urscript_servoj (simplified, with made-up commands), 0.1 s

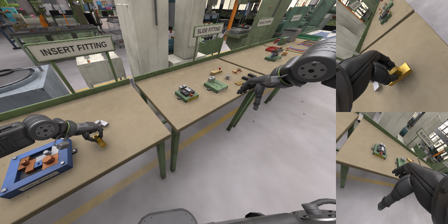R joints 10 108 4 122 91 -62 37, 442 -358 239, 0 0 -100, 100 0 0, 81, tips 13 -10 103, 18 89 104, 3 90 105, -11 90 102, -24 88 86. L joints 108 78 -122 116 93 -38 -9, 465 285 51, 0 0 -100, -73 68 0, 9, tips 13 -29 104, 20 -51 105, 6 -51 105, -8 -34 51, -17 -33 46. Torso joints 683. Base. Camera 135 -10 507, 71 -9 -70, -12 -99 0
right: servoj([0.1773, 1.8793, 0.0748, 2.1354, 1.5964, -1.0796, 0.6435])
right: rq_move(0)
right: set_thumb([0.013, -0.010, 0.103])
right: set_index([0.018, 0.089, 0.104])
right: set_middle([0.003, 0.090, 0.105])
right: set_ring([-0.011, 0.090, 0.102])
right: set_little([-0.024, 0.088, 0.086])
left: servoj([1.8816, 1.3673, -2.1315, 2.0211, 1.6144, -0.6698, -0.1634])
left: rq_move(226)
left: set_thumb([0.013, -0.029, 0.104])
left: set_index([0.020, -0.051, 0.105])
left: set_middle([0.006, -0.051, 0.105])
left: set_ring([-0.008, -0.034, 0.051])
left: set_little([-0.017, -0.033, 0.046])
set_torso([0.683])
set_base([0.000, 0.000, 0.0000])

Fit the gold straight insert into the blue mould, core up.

right: servoj([0.1819, 1.8775, 0.0715, 2.1374, 1.5949, -1.0809, 0.6442])
left: servoj([1.9689, 1.4638, -2.0664, 2.0639, 1.5851, -0.8151, -0.0418])
left: rq_move(255)
left: set_thumb([0.016, -0.055, 0.092])
left: set_index([0.018, -0.038, 0.100])
left: set_middle([0.004, -0.039, 0.099])
left: set_ring([-0.008, -0.034, 0.049])
left: set_little([-0.017, -0.033, 0.044])
set_base([0.000, 0.000, -0.0003])
